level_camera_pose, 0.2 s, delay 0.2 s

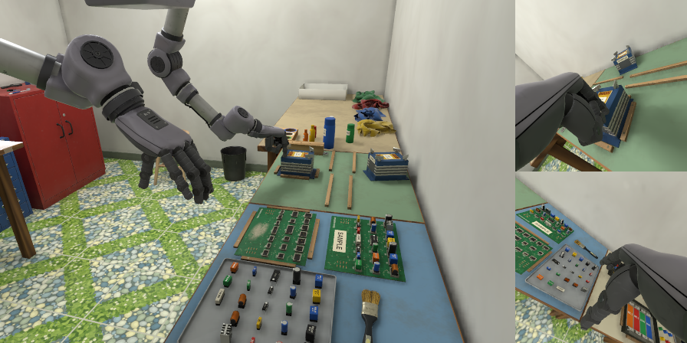R -146 248 516, 0 100 0, 96 0 -27, 96, tips 15 -12 123, 26 105 124, 5 106 125, -16 106 122, -40 102 103. L 85 442 1178, 33 94 8, -85 34 -40, 0, tips 21 -44 80, 21 -52 126, 5 -44 75, -11 -40 66, -27 -37 60. Base. Camera 1316, -1 40 92, 100 2 0
R463562379500600500596500473096t500500500i500500500m500500500r500500500l500500500 L521610545533594508415534460000t500500500i500500500m500500500r500500500l500500500 B500500500

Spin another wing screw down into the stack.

L518611550i499507498r500501500
